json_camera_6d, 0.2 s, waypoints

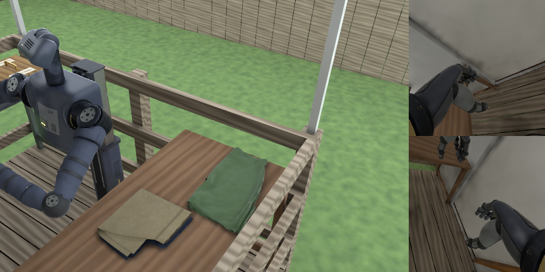R -1050 197 1500, -1 81 59, 12 59 -80, 65, tips 15 7 124, 21 87 126, 4 87 125, -13 88 121, -28 89 109. L -840 308 1368, -1 81 59, 39 -54 75, 65, tips 15 -7 124, 22 -87 125, 4 -87 125, -12 -88 122, -28 -89 109. Base. Camera 1224, 2 -81 -59
{"right": {"position": [-1.050, 0.197, 1.500], "rotation": [0.993, -0.059, 0.101, 0.117, 0.586, -0.802], "gripper": 0.065, "thumb": [0.015, 0.007, 0.124], "index": [0.021, 0.087, 0.126], "middle": [0.004, 0.087, 0.125], "ring": [-0.013, 0.088, 0.121], "little": [-0.028, 0.089, 0.109]}, "left": {"position": [-0.840, 0.308, 1.368], "rotation": [-0.921, -0.239, 0.309, 0.390, -0.538, 0.747], "gripper": 0.065, "thumb": [0.015, -0.007, 0.124], "index": [0.022, -0.087, 0.125], "middle": [0.004, -0.087, 0.125], "ring": [-0.012, -0.088, 0.122], "little": [-0.028, -0.089, 0.109]}, "base": [0.000, 0.000, 0.000]}

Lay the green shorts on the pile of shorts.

{"right": {"position": [-1.050, 0.198, 1.499], "rotation": [0.993, -0.059, 0.101, 0.116, 0.587, -0.802], "gripper": 0.066, "thumb": [0.015, 0.007, 0.124], "index": [0.021, 0.087, 0.126], "middle": [0.004, 0.086, 0.125], "ring": [-0.013, 0.087, 0.121], "little": [-0.028, 0.090, 0.109]}, "left": {"position": [-0.840, 0.309, 1.368], "rotation": [-0.921, -0.239, 0.308, 0.390, -0.538, 0.747], "gripper": 0.065, "thumb": [0.015, -0.007, 0.124], "index": [0.021, -0.086, 0.125], "middle": [0.004, -0.086, 0.125], "ring": [-0.012, -0.088, 0.122], "little": [-0.028, -0.090, 0.109]}, "base": [0.001, 0.000, 0.024]}
